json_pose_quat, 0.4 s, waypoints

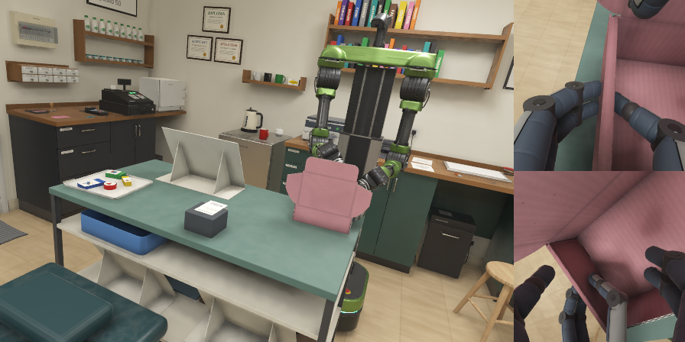R 608 40 963, 31 21 -93, -42 -84 -33, 92, tips 0 -55 146, 12 54 147, -12 54 147. L 587 103 906, 72 8 -69, 11 -99 0, 4, tips 0 16 144, 12 -5 145, -12 -5 145. Base. Camera 1919 191 1439, -88 -37 -29, -41 90 12
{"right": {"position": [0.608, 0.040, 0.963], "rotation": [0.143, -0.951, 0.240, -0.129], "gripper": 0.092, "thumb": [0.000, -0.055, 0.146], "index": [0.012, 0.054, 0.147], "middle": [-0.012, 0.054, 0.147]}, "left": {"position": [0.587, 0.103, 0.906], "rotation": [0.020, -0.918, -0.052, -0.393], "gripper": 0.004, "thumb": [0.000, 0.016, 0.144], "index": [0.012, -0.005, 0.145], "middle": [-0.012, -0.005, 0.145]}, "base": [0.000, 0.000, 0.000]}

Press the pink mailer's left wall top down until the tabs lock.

{"right": {"position": [0.613, 0.051, 0.939], "rotation": [0.148, -0.960, 0.205, -0.124]}, "left": {"gripper": 0.000, "thumb": [0.000, 0.003, 0.138], "index": [0.012, 0.005, 0.140], "middle": [-0.012, 0.005, 0.140]}}
